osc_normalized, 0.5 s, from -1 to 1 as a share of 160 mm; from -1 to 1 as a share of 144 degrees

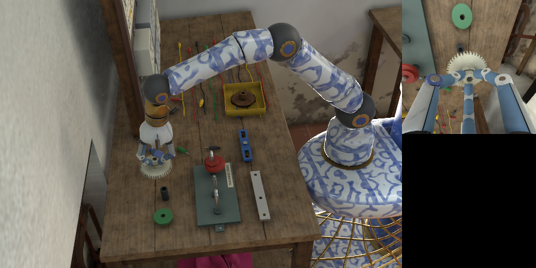R 645 9 141, 16 -8 -98, 83 -53 18, 19, tips 0 -16 146, 16 9 146, -16 9 146. Base. Camera 605 931 1037, -8 -74 -67, -98 18 -8

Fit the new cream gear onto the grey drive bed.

[-0.649, 0.274, 0.149, 0.006, 0.017, -0.017, 0.94, 0.000, 0.000, 0.000, 0.000, 0.000, 0.000, 0.000, 0.000, 0.000, 0.000, 0.000, 0.000]
